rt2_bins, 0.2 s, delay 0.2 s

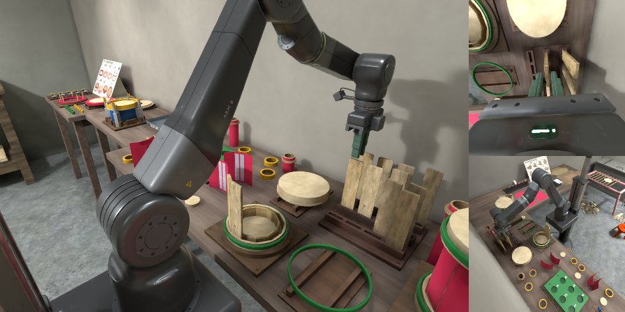R 657 -84 1066, 0 0 -100, 100 0 0, 17. Base. Camera -60 -371 1401, 59 67 -44, 74 -67 -2

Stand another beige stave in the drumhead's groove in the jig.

0 128 127 118 127 127 128 215 128 128 128
